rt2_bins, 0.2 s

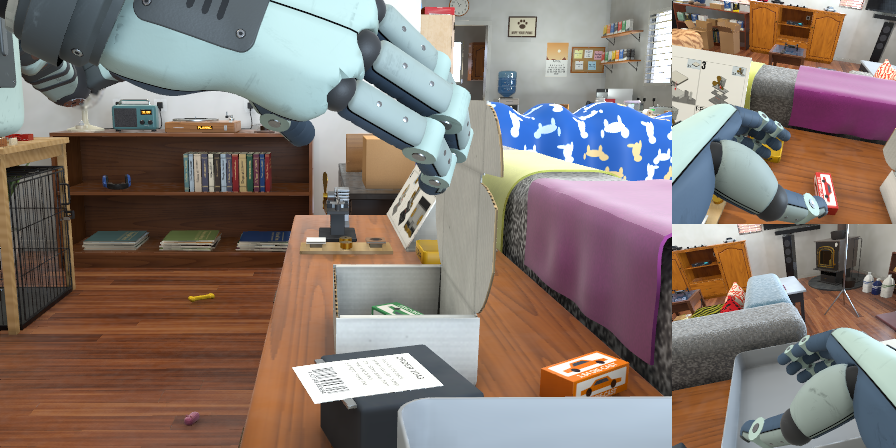R 540 -506 1004, 42 72 -56, 87 -50 1, 60, tips 12 3 104, 17 76 106, 3 75 105, -11 76 102. L 456 396 999, 41 -72 -57, -87 -50 1, 60, tips 12 -3 105, 17 -75 106, 3 -76 105, -11 -76 102. Base. Camera 524 -809 1018, 1 98 -19, 100 -1 0

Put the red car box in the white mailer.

0 129 129 128 128 128 128 65 128 128 128 128 128 128 128 128 128 128 128 128 129 129 127 128 128 128 64 128 128 128 128 128 128 128 128 128 128 128 128 128 128 128
